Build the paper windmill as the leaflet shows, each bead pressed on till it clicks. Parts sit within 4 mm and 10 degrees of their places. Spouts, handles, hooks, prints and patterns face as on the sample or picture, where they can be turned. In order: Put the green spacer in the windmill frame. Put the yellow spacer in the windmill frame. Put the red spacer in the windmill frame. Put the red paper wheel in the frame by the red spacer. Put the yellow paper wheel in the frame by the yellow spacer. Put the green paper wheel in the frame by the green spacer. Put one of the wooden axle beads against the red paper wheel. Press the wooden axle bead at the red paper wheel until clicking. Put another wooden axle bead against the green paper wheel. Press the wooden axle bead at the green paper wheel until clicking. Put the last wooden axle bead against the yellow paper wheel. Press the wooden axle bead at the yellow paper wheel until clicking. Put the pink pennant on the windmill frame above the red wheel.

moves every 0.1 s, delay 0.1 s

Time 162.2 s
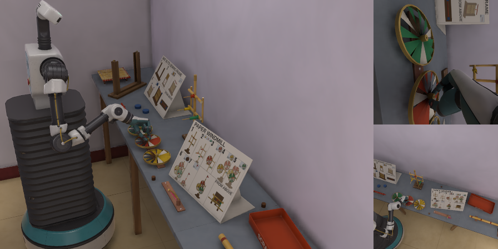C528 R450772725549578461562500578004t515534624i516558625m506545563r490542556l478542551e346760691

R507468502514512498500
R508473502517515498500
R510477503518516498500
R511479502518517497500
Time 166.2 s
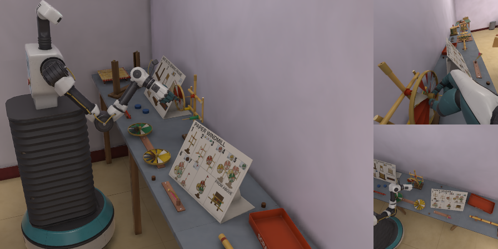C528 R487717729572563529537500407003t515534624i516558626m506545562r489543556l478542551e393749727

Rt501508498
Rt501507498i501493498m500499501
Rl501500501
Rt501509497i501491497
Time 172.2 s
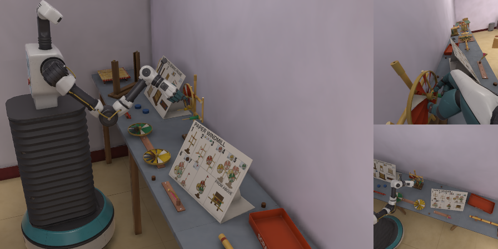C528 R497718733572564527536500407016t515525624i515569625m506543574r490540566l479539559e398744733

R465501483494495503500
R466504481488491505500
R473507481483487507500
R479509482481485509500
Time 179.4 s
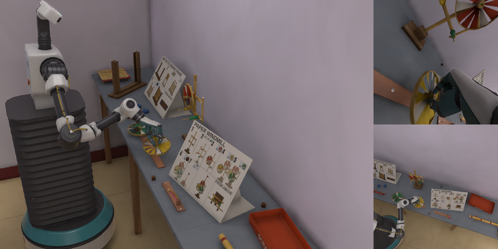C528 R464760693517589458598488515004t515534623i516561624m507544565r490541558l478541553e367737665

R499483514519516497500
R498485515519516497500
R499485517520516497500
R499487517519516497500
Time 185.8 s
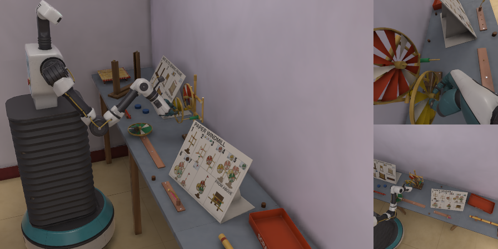C528 R487741744560554559532551420003t515534624i516561625m507544565r490542558l478541552e387753722

R510498505
R505498503500500499500i501493498l500500499
Rt500505499i500495499
Rt500502500i500499500l501500500
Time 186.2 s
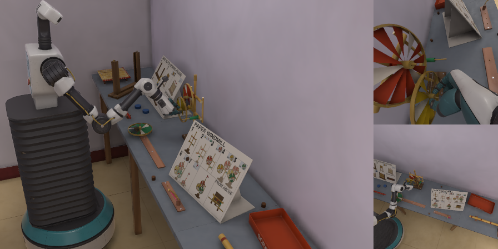C528 R491741745561554559532551420003t515534624i516560625m507544563r490543556l478542551e390751726

Rt500499500i500501500l500500501
Rt500497500i500503500m500500501
Rt500495500i500505500
Rt501493500i500507500m500498503r500500503l501499503
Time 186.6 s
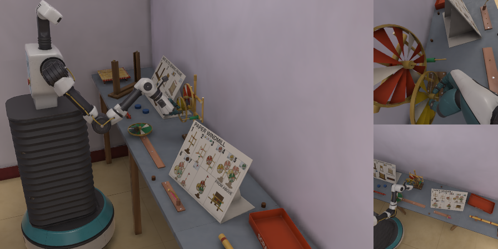C528 R491741745561553559532551420006t515532624i516562625m507544563r490543556l477542552e390751726

Rt501492500i500508500m500499507r500499504
Rt501492500i500507500m500500505r501497505l501498505
Ri499505500m500500506r500498505l500500503
Rt500497501m500500505r500499505l500500503
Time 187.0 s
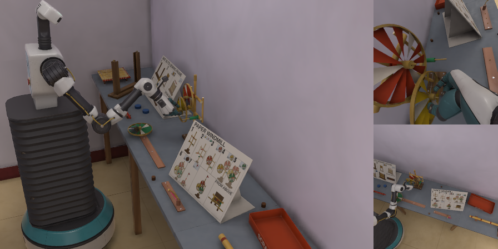C528 R491741745561553559532551420018t515524624i516570625m507543569r490540561l478540556e390751726

Rt500505500i500497500l501499503
Rt500512499i501491499m500501499r500501499l501499500
Rt500510498m500500497r500500497l501501498
Rt501508499i501493499l501500497
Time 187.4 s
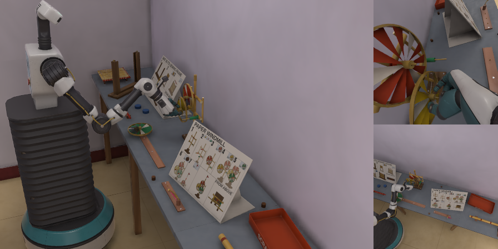C528 R491741745561553559532551420012t515529624i515567625m507543572r490541564l479539558e390751726

Rt500494501i499504501m499500503r500500503l500499502
Rm499500502r500501503l500500502
Rt500492501i499506501m500500502r500501503l500500502
Rt500495501m500501501r500500501l500500501
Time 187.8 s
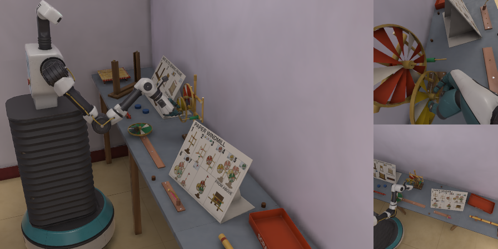C528 R491741745561553559532551420014t515527624i515568625m506543573r490541565l479540558e390751726

Rt500498500i500502500
R498498500t500500501
R493498498t500501500m500500501
R485498495
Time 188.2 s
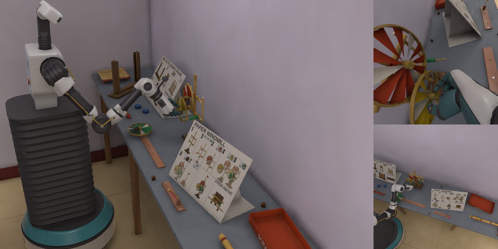C528 R491741745561553559532551420018t515524625i515570625m506544574r490540566l478539559e390751725

R476498492498497500500i500499500
R470498490496492500500
R472499491492486500500
R478500495489481499500
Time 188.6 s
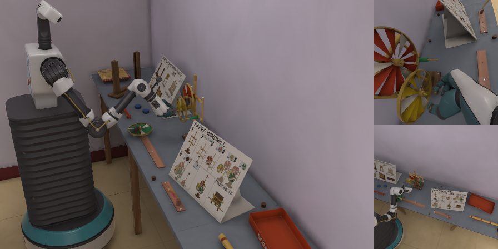C528 R481741742557556561537548421017t515525625i515569625m506544574r490540566l478539559e385754719

R484501499487478499500
R487501502487477499500
R488501503487477498500
R489500504487477498500
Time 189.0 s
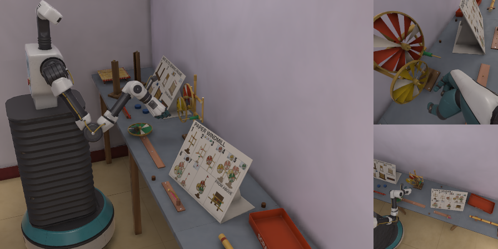C528 R474743741538566564561534429017t515525625i515569625m506544574r490540566l478539559e382755709

R489501505487477497500
R489501506487476497500
R488502507487477496500
R488502507488477496500
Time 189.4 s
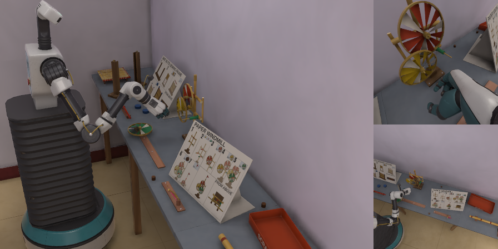C528 R470744743520577561583520447017t515525625i515569625m506544574r490540566l478539559e381754702

R488502507488477495500
R489501507488477495500
R489502508488477495500
R489502509488477494500
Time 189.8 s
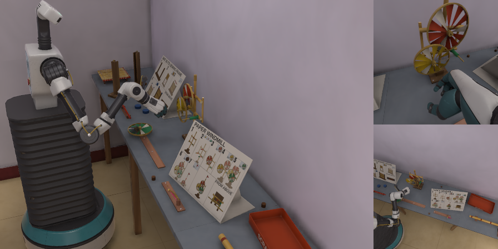C528 R465746745507586551596507474017t515525625i515569625m506544574r490540566l478539559e380753699

R488502509488477493500
R488502509489477493500
R488502508489477493500
R487502508489477493500
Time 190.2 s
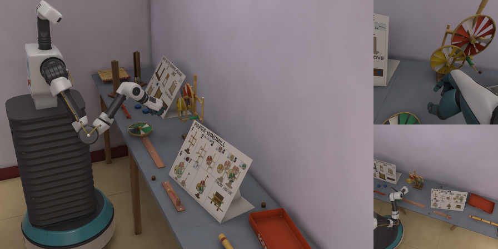C528 R460748748501593537600497506017t515525625i515569625m506544574r490540566l478539559e379753699

R487502509489477492500
R487503509490477492500
R486503509490477491500
R486503508490477491500
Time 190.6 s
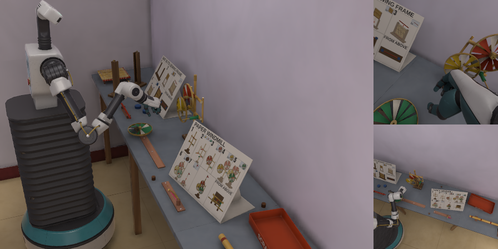C528 R456750751502597523592489538017t515525625i515569625m506544574r490540566l478539559e378754699

R486503508491477490500
R487503508491477490500
R486503507491477490500
R486504507492477490500
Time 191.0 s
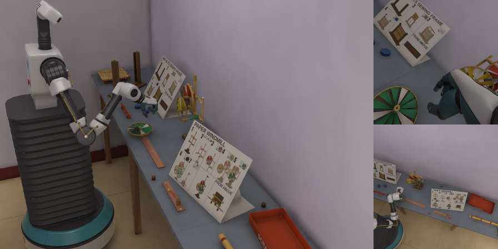C528 R451752753510599512573485567017t515525625i515569625m506544574r490540566l478539559e375756699

R486505507492477489500
R486505507493477488500
R485505506493477488500
R485506505493477488500
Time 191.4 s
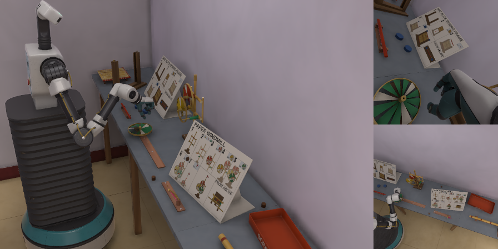C528 R446754756522597506545485588017t515525625i515569625m506544574r490540566l478539559e372757699

R486506505494478488500
R487507505494478488500
R487507505495478487500
R487508504495477486500
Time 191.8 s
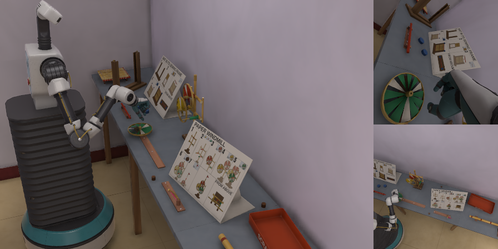C528 R441757757537593506513488598017t515525625i515569625m506544574r490540566l478539559e368757695

R487510503496477486500
R488511503496478486500
R489513503497479486500
R491516502498481487500
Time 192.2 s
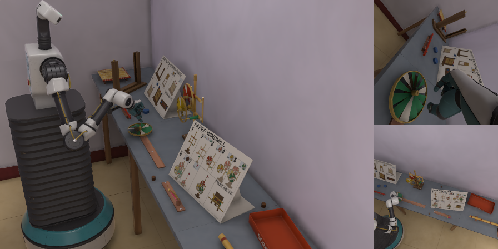C528 R437761759551585514481495598017t515525625i515569625m506544574r490540566l478539559e363756689

R494518501499486491500
R496517501499492495500
R498511501
R499504501500499499500
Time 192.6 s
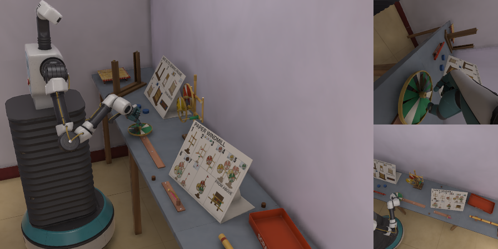C528 R435768759557579522464500593017t515525625i515569625m506544574r490540566l478539559e358756686

hold
hold
hold
hold
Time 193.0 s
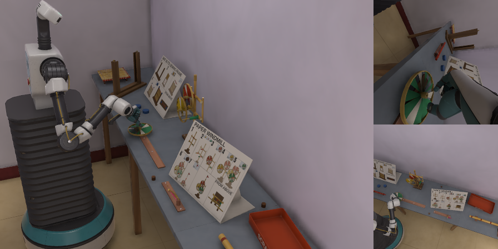C528 R435769759558578523464500593017t515525625i515569625m506544574r490540566l478539559e357756686

hold
R500499502
hold
hold
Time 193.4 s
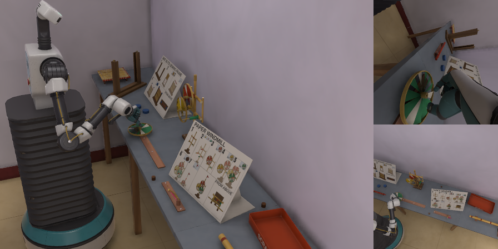C528 R436769759558578523464500593017t515525625i515569625m506544574r490540566l478539559e357756686

hold
hold
hold
hold
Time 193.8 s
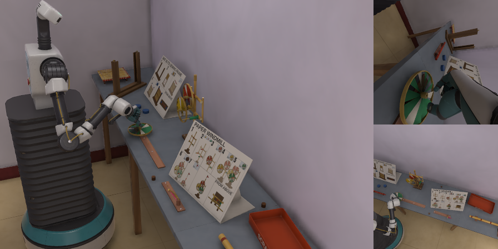C528 R436769759558578523464500593017t515525625i515569625m506544574r490540566l478539559e357756686

hold
hold
R499501501t500502500
R499505501t500506499i500495499m500500499r500500499
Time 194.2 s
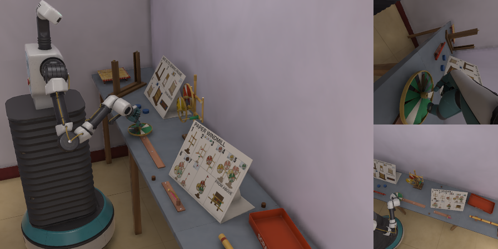C528 R436769759558578523464500593017t515525625i515569625m506544574r490540566l478539559e357756686

R499509501499499500500t500502500i500497500m500500499r500500501
R499512501t500504499i500497499r499500500
R499510501t500500501i500499500m500500501r500500501
R500507500t500504499i500497499m500500501r500500499
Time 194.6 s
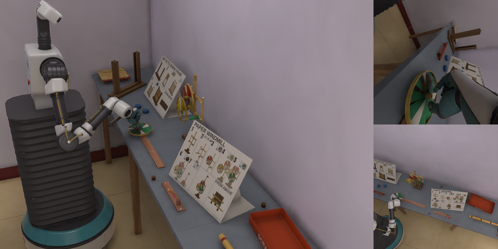C528 R435773759557579523463501593011t515529624i515566625m506544573r490540566l478539559e355757688

R500503500t501508498i501493499m500500498r500500497l501500498
Rt500501499i500501500m499500500r500500501l501500500
Rt500504499i500498500m500500499r500500499l500500499
Rt501508498i501494498m500500497r500500497l500500498
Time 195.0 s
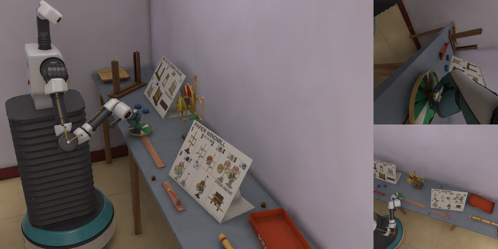C528 R436775759558579523463501593006t515533623i516563624m506543573r490540565l479539558e355758688

Ri501492498r500500497
Rt501508498m500500497r500500497l501501497
Rt500503500i500498500m500500497r500500497l501501498
Rt500502500i500499500m500500497l501501498
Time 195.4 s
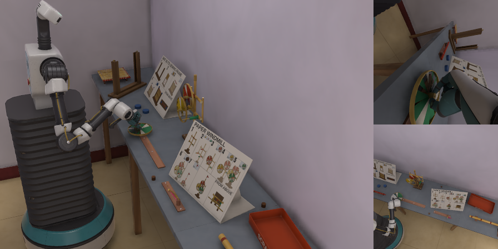C528 R436775759557579523463501593003t516535623i516562624m506544570r490540562l479540556e354758688

Rm500500497r500501497l500500498
Rt500504499i500497499m500500497l500501498
Rm500501498
Rr500501499
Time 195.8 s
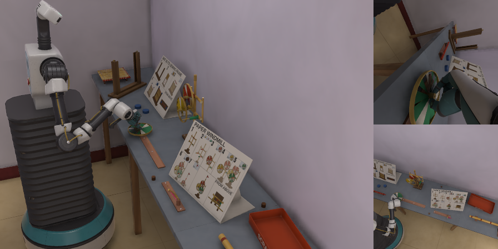C528 R436775759557579523463501593004t515535623i516562624m506544566r490541559l479541553e355758688

Ri500497500
hold
hold
hold
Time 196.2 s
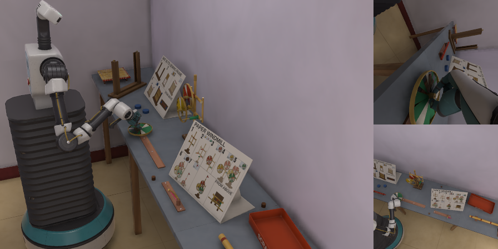C528 R436775759557579523463501593004t515535623i516562625m506544565r490542558l479541553e354758688

hold
hold
hold
hold
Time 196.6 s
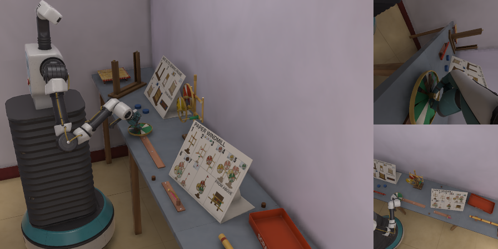C528 R436775759557579523463501593004t515535623i516562625m506544565r490542558l479541553e354758688

hold
hold
hold
R499491501
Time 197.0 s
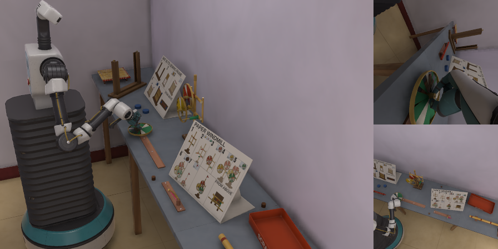C528 R436775759557579523463501593004t515535623i516562625m506544565r490542558l479541553e354758688

R500482500
R505472495
R510469488500501501500t501504499i501495499
R516473480502507502500
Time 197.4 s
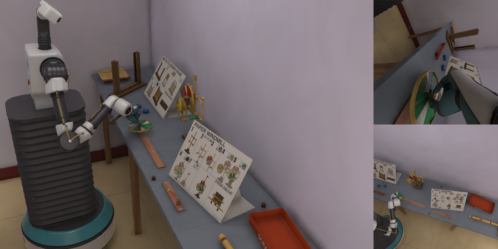C528 R437767758558579522463501593004t515535623i515562625m506544565r490542558l479541553e358755684

R519480476505514502500
R517487479507520502500t500505499
R513491484508523503500
R510494488509524502500t500507498i500494498m500500499r499501499l500500499
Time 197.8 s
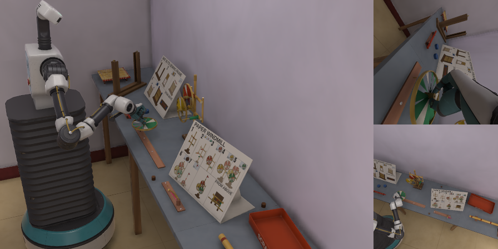C528 R444760748559580516483493598003t515535624i516562625m506544565r490542558l479541553e365738665

R510494488510524501500t501508498i501492498
R509495488511524500500t501509497i501491497m500500498r500501498
R510495487511524500500t501511497i501489497
R510496487512524499500t502512496i502488496r500501499l500501499
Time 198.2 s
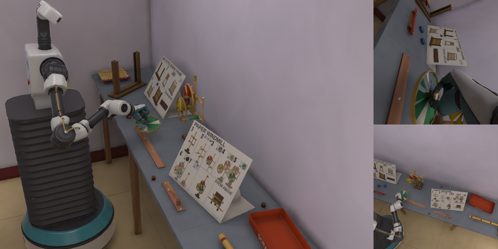C528 R448759743561579507516479596002t515536624i516562625m506545564r490543557l478541552e360735662

R510495487513524498500t501512496
R509495487513523497500t501512496i502487496
R510495487513523496500
R510495488513522495500
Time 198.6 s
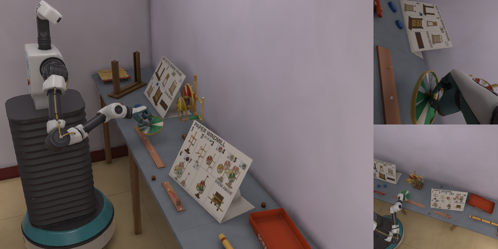C528 R452757736564577501545462581002t515536624i516561625m506544563r490543556l478542551e352742666

R510494488514522495500
R510494488514521494500
R510494487514521493500
R509495489513518493500
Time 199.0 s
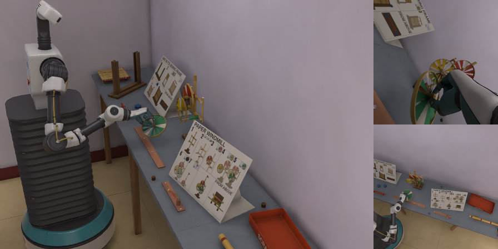C528 R457755731569572496562444555002t515536624i515561625m506544563r490543556l478542551e345751675

R509494490513517492500
R509494490513516492500t502510497i502490497
R509493490513516492500t501506498i501494498
R510493489514515491500t501505499i501496499
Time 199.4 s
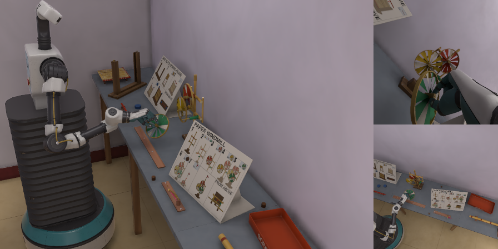C528 R460753725575566491565430528002t515536624i516561625m506544563r490543556l478542551e343755681

R511492489515516489500m500500501r500499501l501499501
R512491488516516488500
R513490488516516488500m500500502
R514489487517515487500
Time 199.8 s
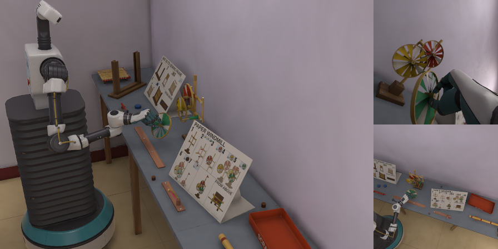C528 R465750720582556487557418499003t515536624i516562625m507544564r490542557l479541552e345757685

R516489487518514486500
R518488488518513485500
R520488491518512485500
R525488496517510486500
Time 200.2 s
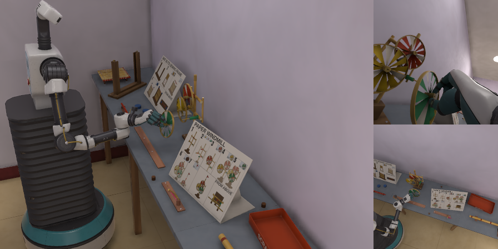C528 R472746715589543483537412469003t515536624i516562625m507544565r490542557l479541552e351759691

R530489500515508488500
R528492504510505493500
R522496506
R511498505
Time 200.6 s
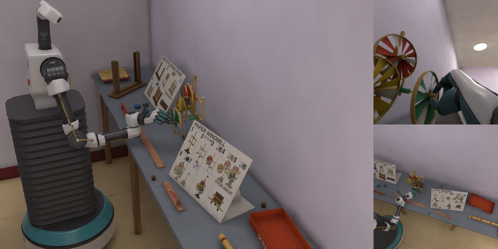C528 R484742714592534481520416450003t515536624i516562625m507544565r490542557l479541552e363761701

R503498502
hold
hold
hold
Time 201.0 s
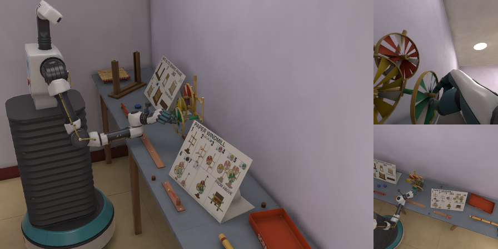C528 R486742715592534481521416450003t515536624i516562625m507544565r490542557l479541552e366761704

hold
R498498500500500499500
hold
hold
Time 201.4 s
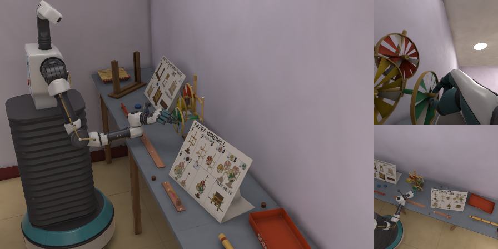C528 R486742715592533481520416450003t515536624i516562625m507544565r490542557l479541552e365761703

hold
hold
hold
hold
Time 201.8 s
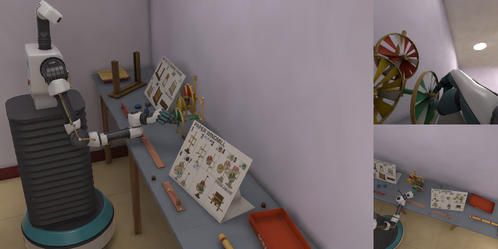C528 R486742715592533481520416450003t515536624i516562625m507544565r490542557l479541552e365761703

hold
hold
hold
hold
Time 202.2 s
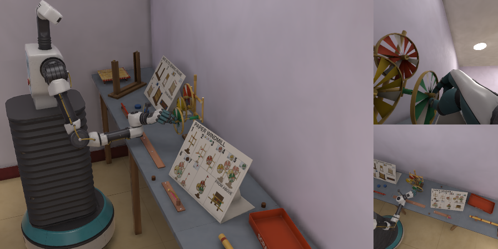C528 R486742715592533481520416450003t515536624i516562625m507544565r490542557l479541552e365761703

hold
hold
R500498501
R501498503501501497500
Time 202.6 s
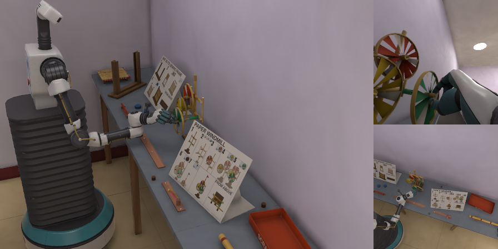C528 R486742715592533481520416450003t515536624i516562625m507544565r490542557l479541552e365761703

R502498504
R503498503501501498500
R503498503
R503498502
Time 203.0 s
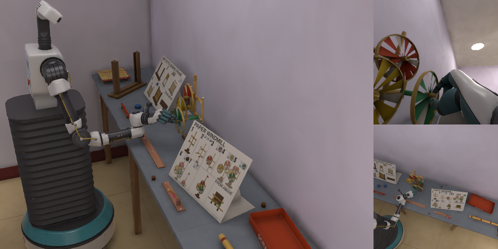C528 R487742716593531480517416449003t515536624i516562625m507544565r490542557l479541552e367761705

R503499502
R503498502
R502498502
hold
